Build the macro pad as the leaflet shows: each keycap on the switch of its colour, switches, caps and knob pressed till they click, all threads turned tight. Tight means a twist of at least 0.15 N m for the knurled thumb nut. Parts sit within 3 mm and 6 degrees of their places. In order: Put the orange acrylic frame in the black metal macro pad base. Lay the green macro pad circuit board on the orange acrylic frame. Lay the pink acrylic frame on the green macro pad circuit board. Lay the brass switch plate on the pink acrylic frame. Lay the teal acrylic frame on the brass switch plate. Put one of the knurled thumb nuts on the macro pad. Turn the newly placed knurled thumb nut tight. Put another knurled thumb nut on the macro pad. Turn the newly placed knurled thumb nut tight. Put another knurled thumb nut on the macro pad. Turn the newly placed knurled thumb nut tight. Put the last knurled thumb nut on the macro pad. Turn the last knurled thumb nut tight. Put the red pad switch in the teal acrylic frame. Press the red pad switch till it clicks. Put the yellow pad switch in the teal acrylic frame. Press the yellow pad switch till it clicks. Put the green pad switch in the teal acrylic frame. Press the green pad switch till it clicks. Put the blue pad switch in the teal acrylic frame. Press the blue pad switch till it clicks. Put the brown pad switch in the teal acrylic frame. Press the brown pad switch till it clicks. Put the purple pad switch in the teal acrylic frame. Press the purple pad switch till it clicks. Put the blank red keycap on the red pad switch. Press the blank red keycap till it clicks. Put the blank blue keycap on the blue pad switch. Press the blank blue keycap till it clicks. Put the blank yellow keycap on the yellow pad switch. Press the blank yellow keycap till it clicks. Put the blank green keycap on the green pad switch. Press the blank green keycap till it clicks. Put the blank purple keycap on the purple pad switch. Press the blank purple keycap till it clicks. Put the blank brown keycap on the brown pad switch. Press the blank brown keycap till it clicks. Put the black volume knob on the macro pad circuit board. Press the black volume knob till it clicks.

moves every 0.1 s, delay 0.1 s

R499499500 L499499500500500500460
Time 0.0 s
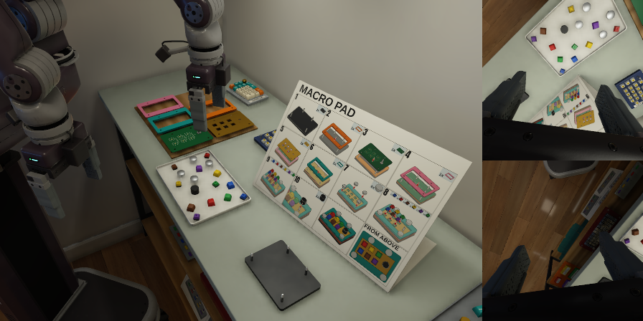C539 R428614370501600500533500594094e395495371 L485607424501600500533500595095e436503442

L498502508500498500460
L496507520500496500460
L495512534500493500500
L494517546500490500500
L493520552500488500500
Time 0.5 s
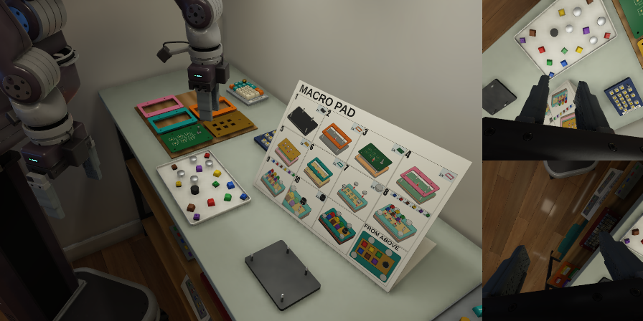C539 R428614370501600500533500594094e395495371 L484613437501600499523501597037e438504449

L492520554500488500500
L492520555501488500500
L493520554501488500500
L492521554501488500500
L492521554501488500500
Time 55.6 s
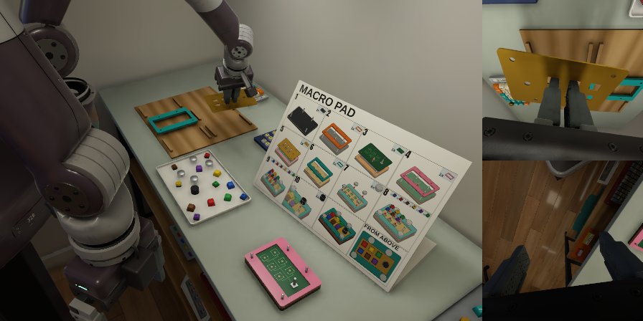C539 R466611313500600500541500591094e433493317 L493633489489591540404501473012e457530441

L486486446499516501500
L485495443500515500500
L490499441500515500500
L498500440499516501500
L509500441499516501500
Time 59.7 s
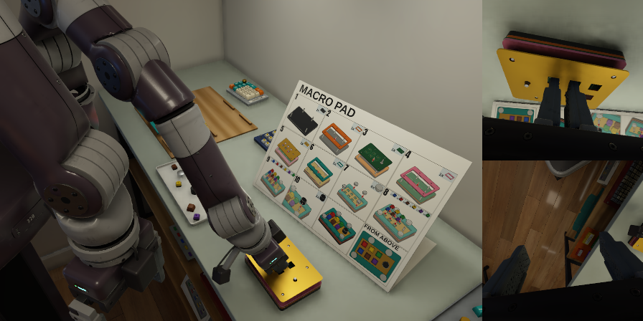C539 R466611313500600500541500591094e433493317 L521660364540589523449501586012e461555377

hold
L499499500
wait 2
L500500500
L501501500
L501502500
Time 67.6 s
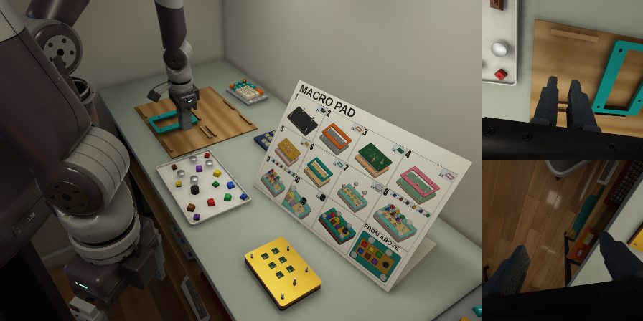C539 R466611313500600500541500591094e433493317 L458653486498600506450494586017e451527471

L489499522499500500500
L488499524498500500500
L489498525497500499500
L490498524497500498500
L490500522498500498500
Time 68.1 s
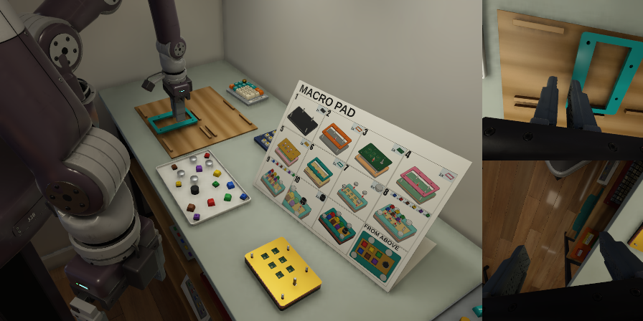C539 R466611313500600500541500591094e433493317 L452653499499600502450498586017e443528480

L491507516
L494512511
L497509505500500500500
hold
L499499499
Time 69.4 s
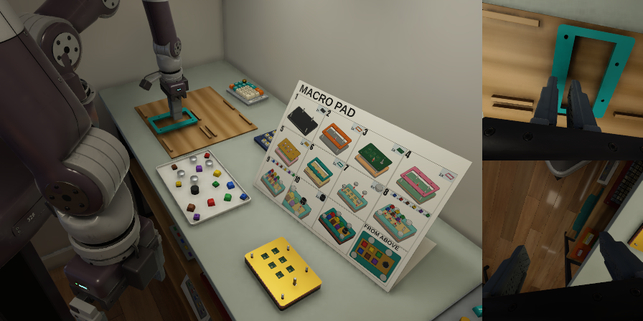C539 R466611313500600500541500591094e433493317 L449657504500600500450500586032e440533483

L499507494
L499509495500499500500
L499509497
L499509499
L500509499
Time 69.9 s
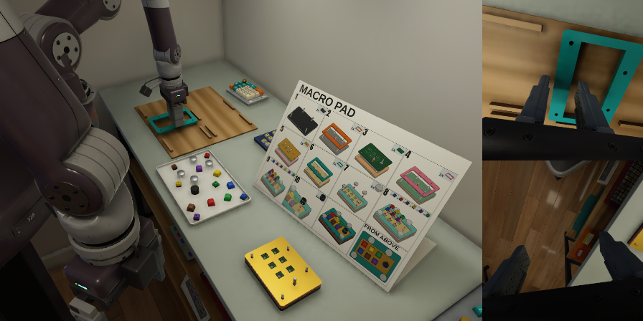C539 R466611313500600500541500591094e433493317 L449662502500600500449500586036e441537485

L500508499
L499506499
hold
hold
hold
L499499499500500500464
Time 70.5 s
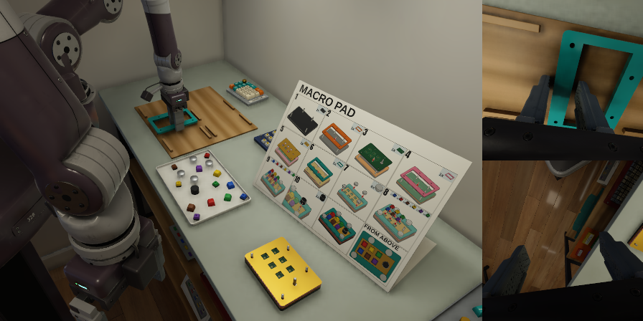C539 R466611313500600500541500591094e433493317 L449665502500600500449500586036e442540485

hold
hold
hold
L500492499
L500478498
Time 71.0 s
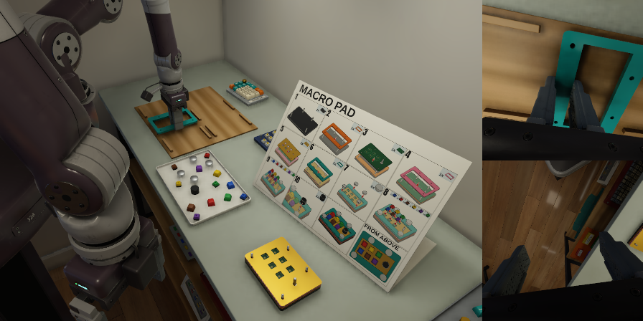C539 R466611313500600500541500591094e433493317 L449664502500600500448500586022e442539485

L502463493500504500500
L507452483500510500500
L513454471500515500500
L519466459499517500500
L523481450499518500500
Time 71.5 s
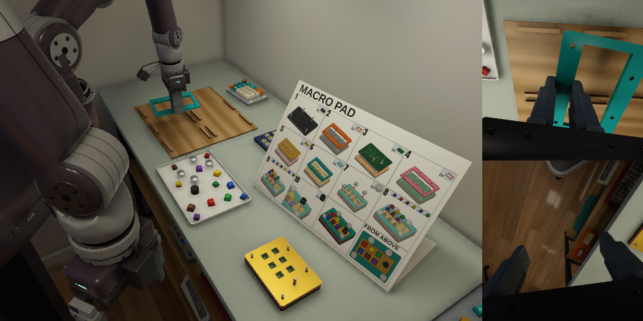C539 R466611313500600500541500591094e433493317 L455643491500600501466499594022e445519473

L525492446499518500500
L526498445499517500500
L526500444499516500500
L525499444500516500500
L526498444500517500500
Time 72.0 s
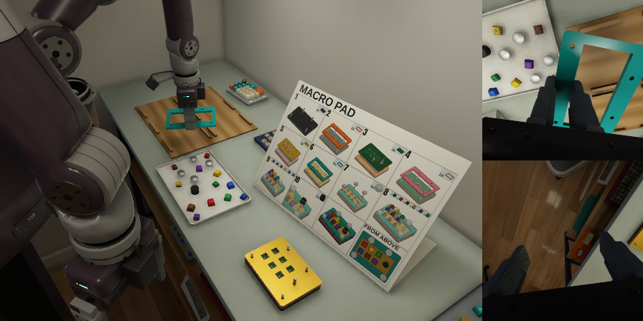C539 R466611313500600500541500591094e433493317 L469641461500600500497500600022e461515455

L526498445500517500500
L527499445500517500500
L527498445500517500500
L527498446500517500500
L528497446500516500500
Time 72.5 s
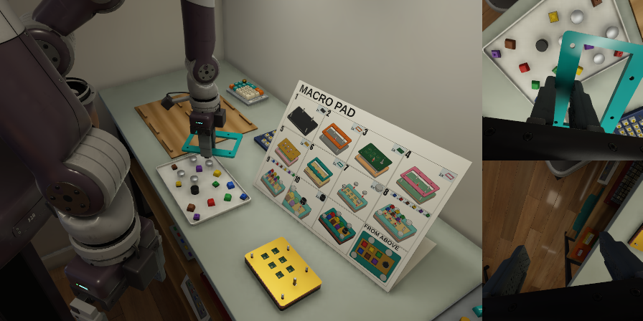C539 R466611313500600500541500591094e433493317 L484642431500600500528500596022e474515429

L528498445500516500500
L527499445500517500500
L527500444499517499500
L527499444499517499500
L527499444499517500500
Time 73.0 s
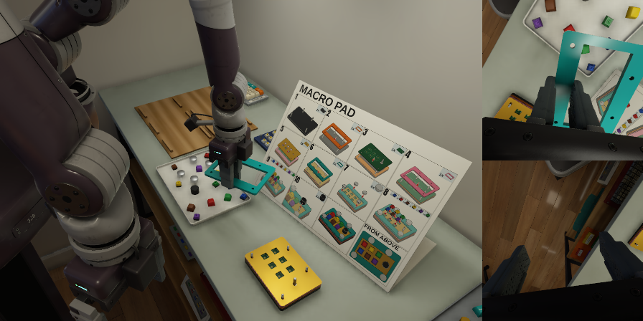C539 R466611313500600500541500591094e433493317 L499641402500600501557499583022e476518404

L526500444499516500500
L527502444499517499500
L525510448499518499500
L522524453499518500500
L517530464499516499500
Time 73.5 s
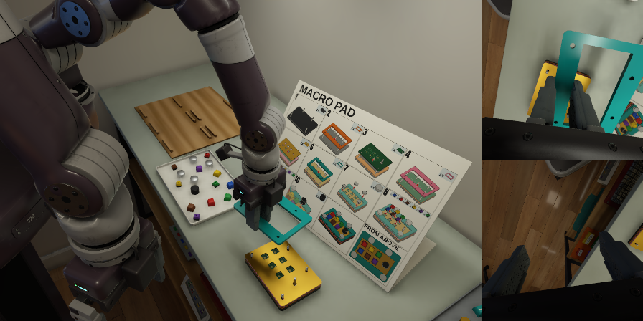C539 R466611313500600500541500591094e433493317 L513646373499600501580500561022e478530387

L511528478499512499500
L505520489499507499500
L501509496
hold
hold
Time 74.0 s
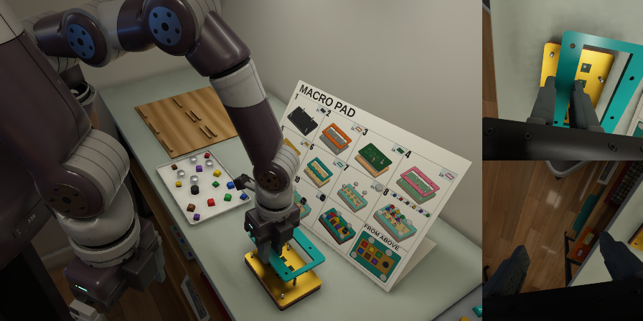C539 R466611313500600500541500591094e433493317 L516655367500600500586500551022e480540383

hold
hold
hold
L499499502
hold
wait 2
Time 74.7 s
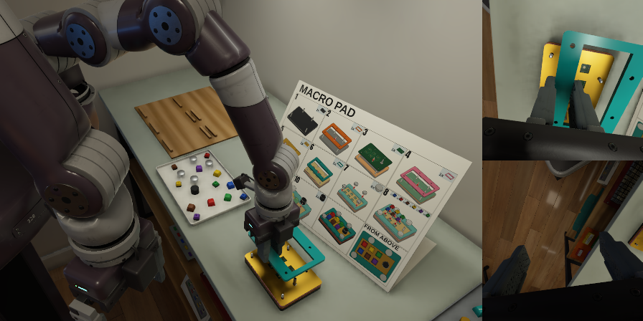C539 R466611313500600500541500591094e433493317 L516655367500600500586500551022e481540383

L498501492
L496502484
L495502482
L495502484
L496505492
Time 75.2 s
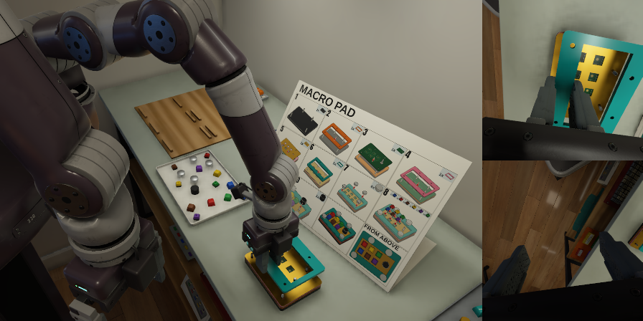C539 R466611313500600500541500591094e433493317 L515656360500600500586500551022e479542378

L498508498
L500508501
L500505501500499500500
L499503501
L499502500
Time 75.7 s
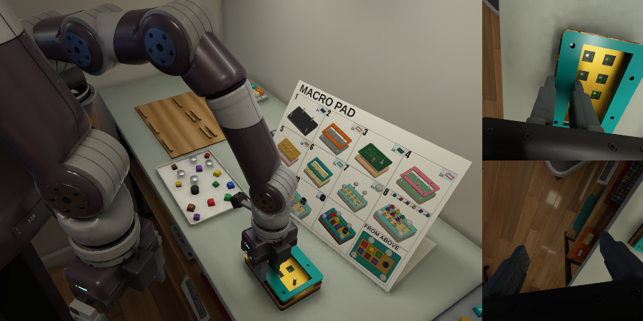C539 R466611313500600500541500591094e433493317 L514660359500600500586500551022e480545378

L499502501500500500500
hold
hold
hold
L500500500
L501502500
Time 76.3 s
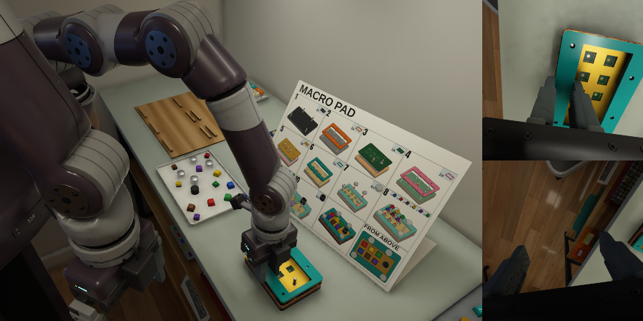C539 R466611313500600500541500591094e433493317 L514661359500600500586500551022e480546378

L501502500
L501502500
L500502501
L499502501
L498502501
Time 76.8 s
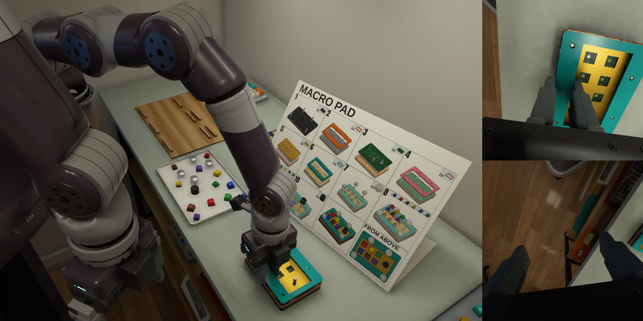C539 R466611313500600500541500591094e433493317 L514662359500600500586500551022e480547378

L497502501
L498502501
L499502501
hold
hold
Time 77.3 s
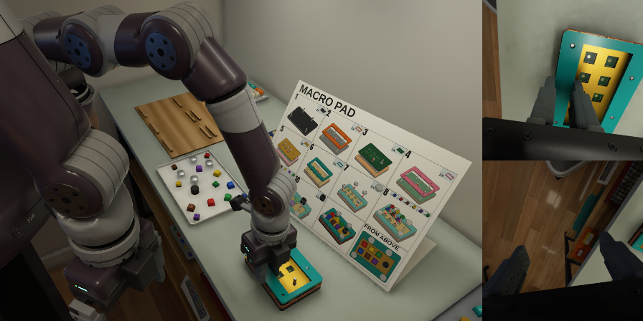C539 R466611313500600500541500591094e433493317 L514662359500600500586500551022e480547378

hold
L499501500
L499500499
hold
L499502500
L500502501
hold
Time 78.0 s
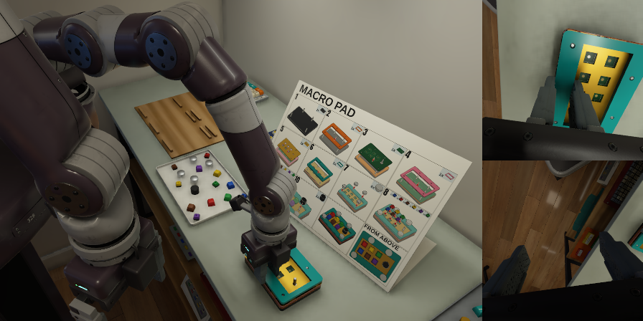C539 R466611313500600500541500591094e433493317 L514662359500600500586500551022e480547378

L500503502
L500503503
L500503502
L500503501
hold
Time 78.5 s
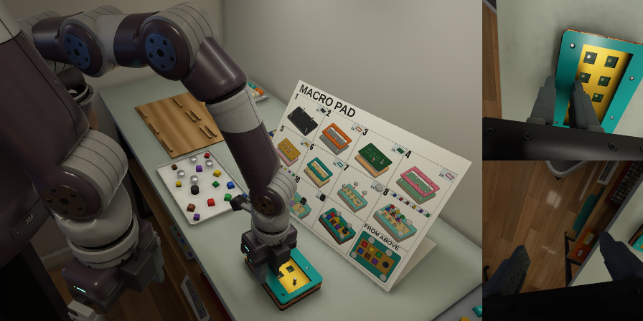C539 R466611313500600500541500591094e433493317 L514662359500600500586500551022e480547378

hold
hold
L499501501
L498500501
hold
L499502501
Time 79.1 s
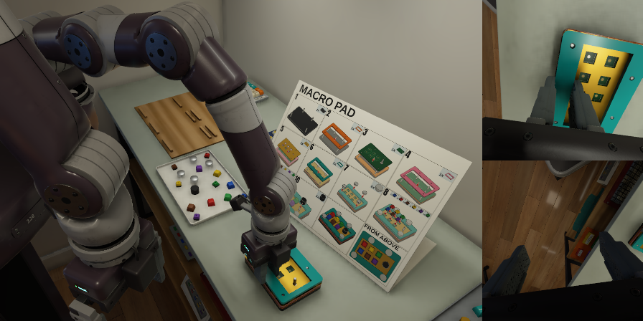C539 R466611313500600500541500591094e433493317 L514662359500600500586500551022e480546378

hold
L500502500
L501502500
L502503500
L501503500
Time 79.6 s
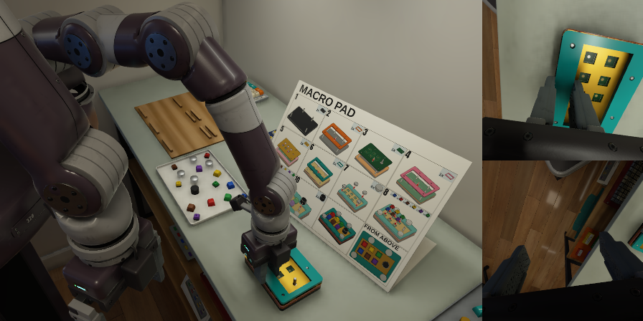C539 R466611313500600500541500591094e433493317 L514662359500600500586500551022e480547378

L500503500
hold
hold
hold
L500501501
L500499502
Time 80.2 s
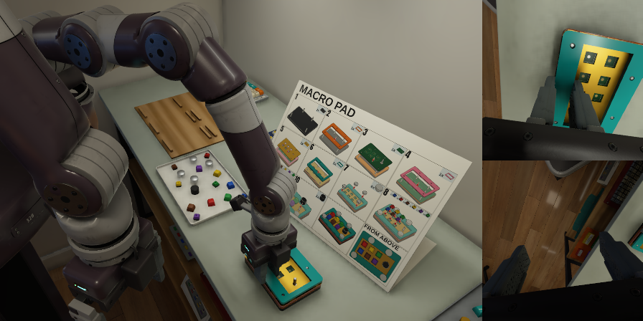C539 R466611313500600500541500591094e433493317 L514662359500600500586500551022e480547378

L500499501
L500500500
L499501499
L499501498
hold
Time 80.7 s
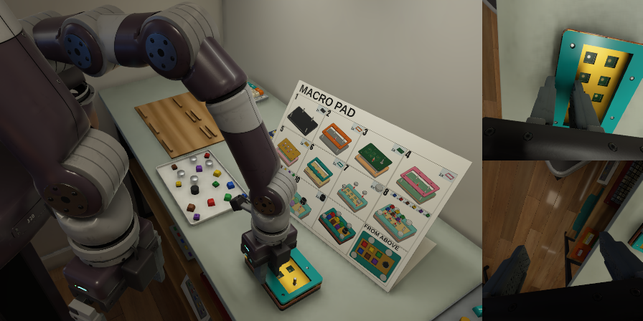C539 R466611313500600500541500591094e433493317 L514662359500600500586500551022e480547377

L499501498
L499502499
L500503500
L500503501
hold
hold
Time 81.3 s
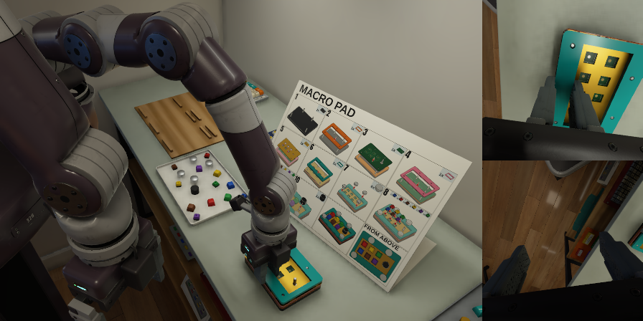C539 R466611313500600500541500591094e433493317 L514662359500600500586500551022e480547378

hold
L500501500
L500500499500500500500
hold
L500502500
hold
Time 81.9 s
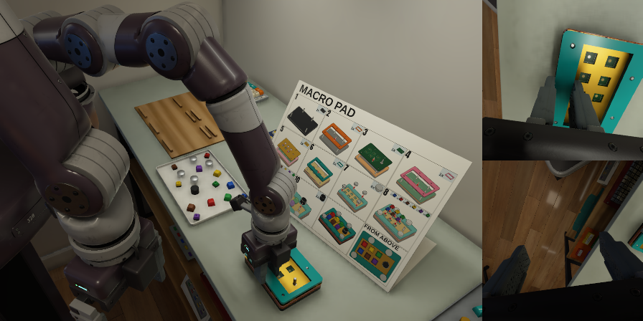C539 R466611313500600500541500591094e433493317 L514662359499600499586501551022e480547378

L499502501
L499502502
L498503503
L499503502
L499503501
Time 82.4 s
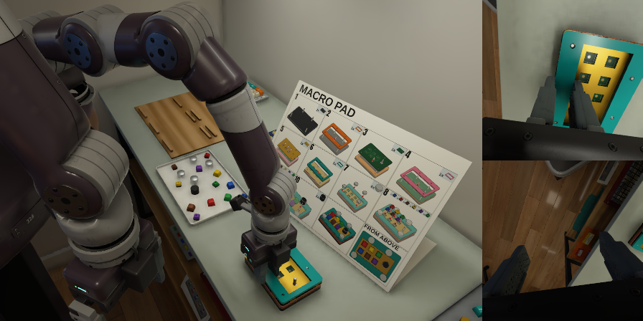C539 R466611313500600500541500591094e433493317 L514662359500600499586501551022e480546378

hold
hold
hold
L500501501
L501500501
hold
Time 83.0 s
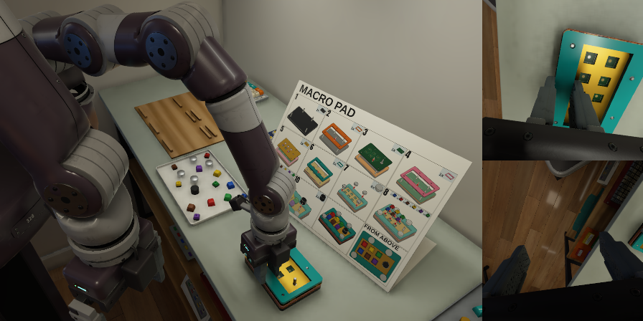C539 R466611313500600500541500591094e433493317 L514662359500600499586501551022e480547378

L501502501
L500502501
L499503500
L498502499
hold
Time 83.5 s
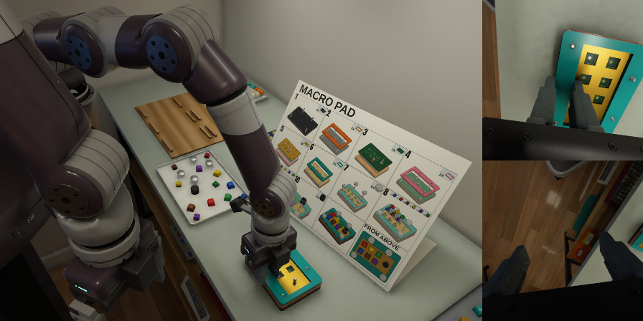C539 R466611313500600500541500591094e433493317 L514663359499600500586501551022e480548377

hold
L500499501
hold
hold
hold
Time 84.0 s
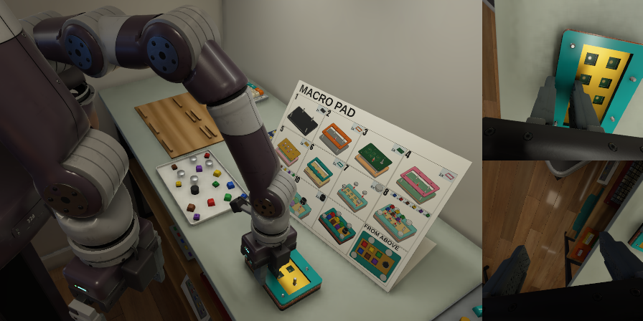C539 R466611313500600500541500591094e433493317 L514663359499600500586501551022e480548378

hold
L500500500500500499500
hold
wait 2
L500500500500500500514
hold
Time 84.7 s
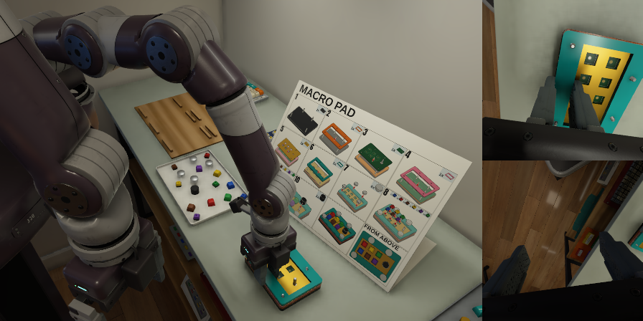C539 R466611313500600500541500591094e433493317 L514663359500600500586500551022e480548377

hold
hold
L498493502
L498479503500499500500
L496471514500495500500
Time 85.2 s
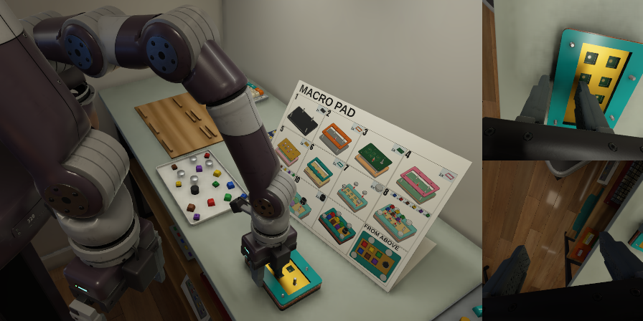C539 R466611313500600500541500591094e433493317 L515661359500600500586500551036e479544378

L493474535500489500500
L490482551500485500500
L489488558500484501500
L488492561500483501500
L488494562500483500500
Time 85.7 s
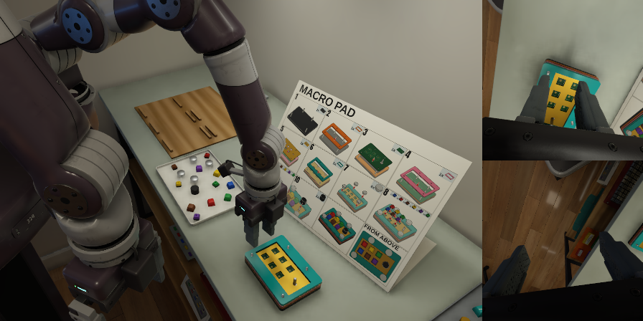C539 R466611313500600500541500591094e433493317 L511650382500600499572500570036e481530394

L488493562501483500500
L487493561501483501500
L487493561501483501500
L488494561501484501500
L489493562501484500500
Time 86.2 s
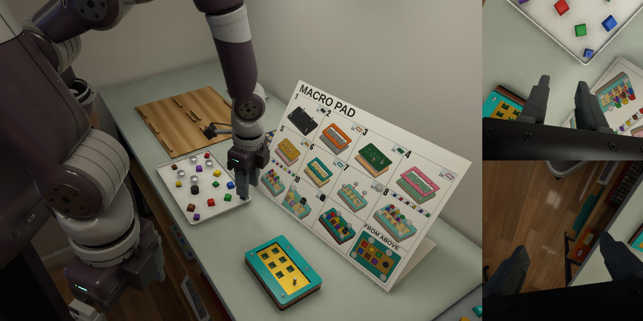C539 R466611313500600500541500591094e433493317 L504647415500600499546501589036e480523418

L488493561501483500500
L487493561501483500500
L488494561501483501500
L489494561501483501500
L489493560501484500500
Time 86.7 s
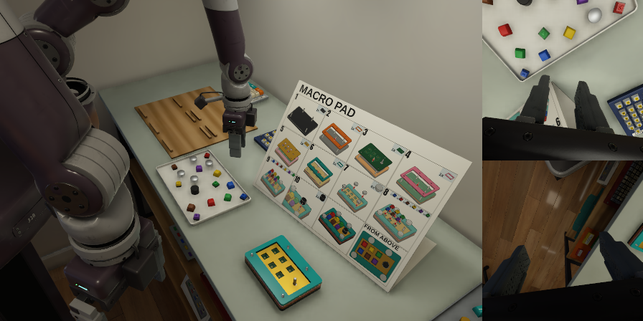C539 R466611313500600500541500591094e433493317 L498644448500600499517501599036e473521441

L490494552501486500500
L492495539501489500500
L494497524501493500500
L497498510
hold
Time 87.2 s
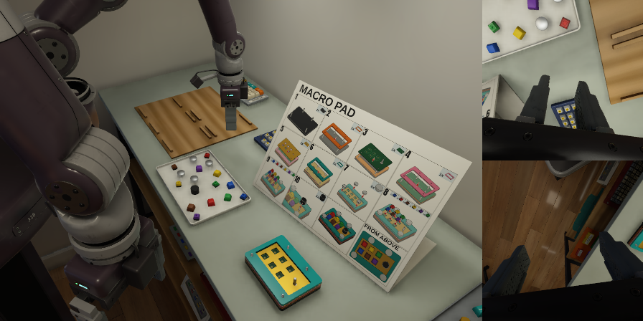C539 R466611313500600500541500591094e433493317 L494642469501600499497501600036e468522452

hold
hold
hold
L499499499
L499499498
hold
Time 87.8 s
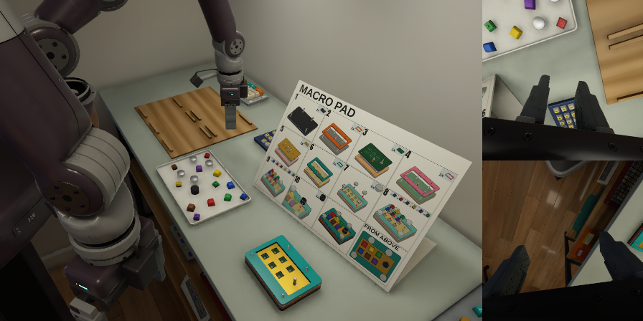C539 R466611313500600500541500591094e433493317 L494641470500600500497500600036e468522452

hold
hold
B499501504
B497506515
B495512531
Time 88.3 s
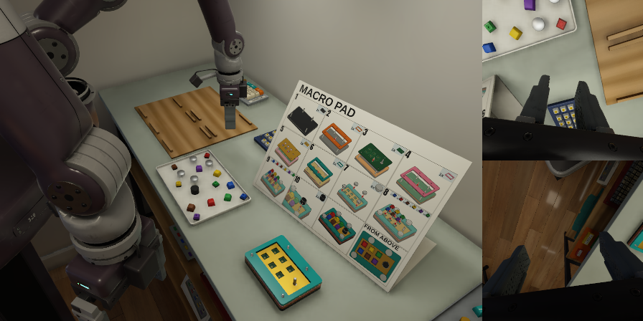C539 R467611315500600500540500592094e433493319 L492641472500600500495500600036e466522455

L498500502500500500500 B492517547
B490521558
B488524565
B487525567
B488524565
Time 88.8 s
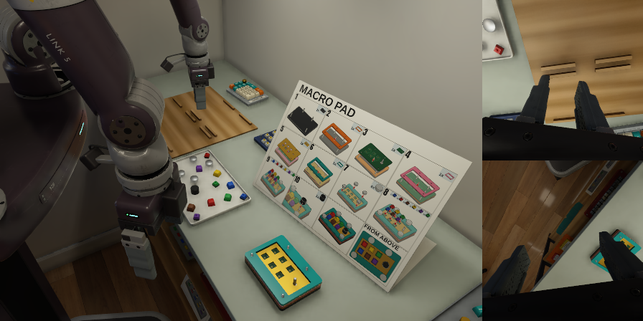C539 R472611346500600500519500598094e438493341 L463642504500600500473500596036e441521481

L499498498 B490521558
B492517547
B494512532
B497506516
hold
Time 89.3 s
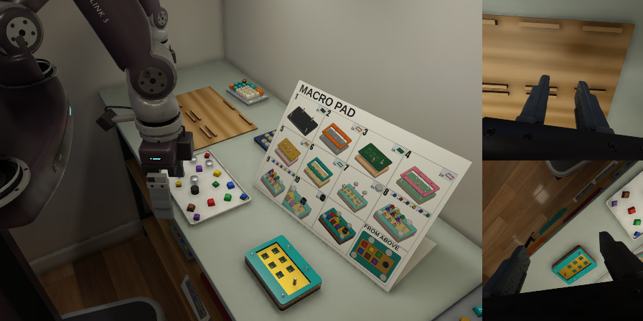C539 R471611367500600500503500600094e439493357 L438642522500600500459500591036e420521496

hold
hold
hold
hold
hold
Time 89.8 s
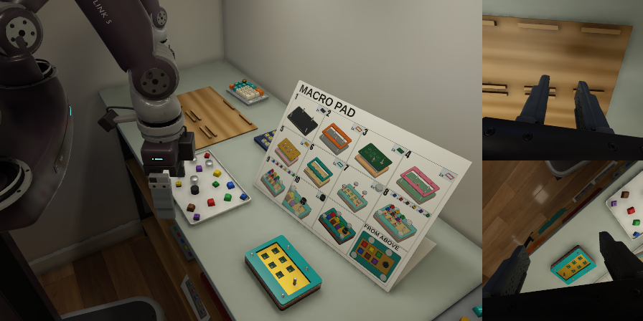C539 R471611367500600500503500600094e439493357 L438642522500600500459500591036e420522496

hold
hold
R499507510500491500460
R499514524500480500460
R499521537500469500460
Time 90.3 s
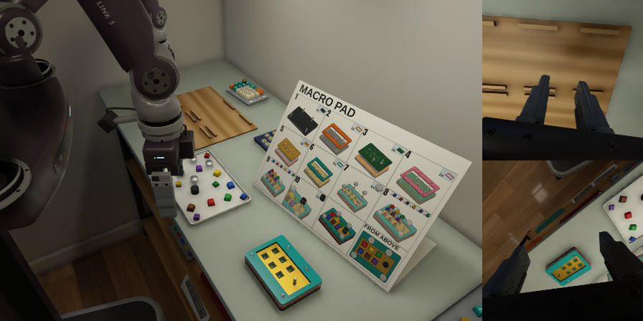C539 R471614372500600500489500599094e442495361 L438641521500600500459500591036e420522496

R498526546501462500500
R498529550502459500500
R497530550502458500460
R498530550501458500476
R498529550501458500500
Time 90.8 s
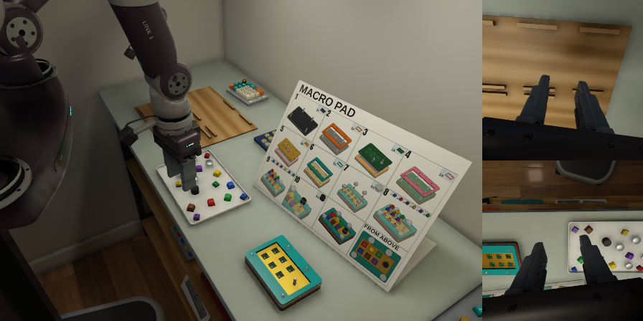C539 R471630398500600499425501566031e449508382 L438642522500600500459500591036e420521496

R498529551502458500500
R498529552502458500500
R498529551502458500500
R498530550502458500500
R498531548502459500500
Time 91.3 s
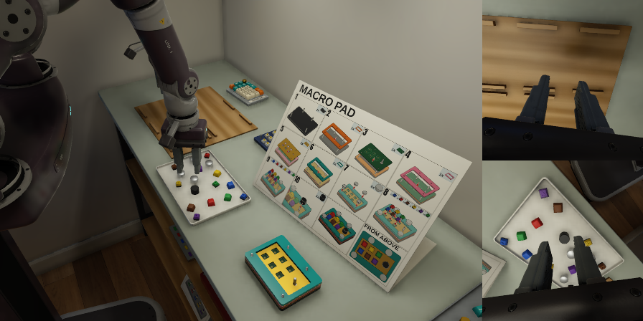C539 R470646426500600499400500493031e450527402 L438642522500600500459500591036e420521496

R499530543502462500500
R499527529501472500500
R499523514501483500500
R499514504501492500500
hold
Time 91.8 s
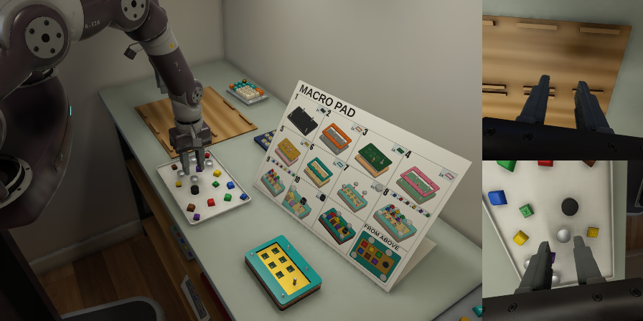C539 R469659440499600499413499450031e449543411 L438642522500600500459500591036e420521496

hold
hold
hold
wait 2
R500499498
hold
